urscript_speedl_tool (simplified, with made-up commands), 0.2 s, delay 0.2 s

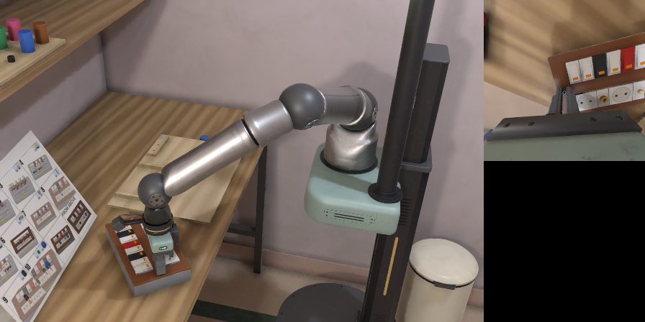R -171 937 1012, -1 100 0, -31 -1 95, 7. Base. Camera 996, 1 53 85, 100 -2 0

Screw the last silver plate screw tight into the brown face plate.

speedl(in_tool([0.000, 0.002, -0.001, -0.02, 0.01, -0.03]), a=5)
rq_move(203)
set_base([0.000, 0.000, 0.00])
